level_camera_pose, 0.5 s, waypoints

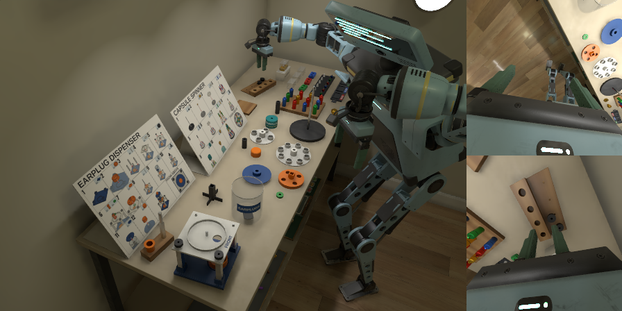R 154 927 1876, 1 100 0, -61 1 79, 30. L 332 692 872, 0 100 1, -25 -1 97, 110. Base. Camera 1048, 0 63 78, 100 -1 0
R539732719501600500439501579030 L583673468500600501475499597110 B500500500

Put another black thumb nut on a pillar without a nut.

R540746734501600500427500568030 L583673468500600500475500597110
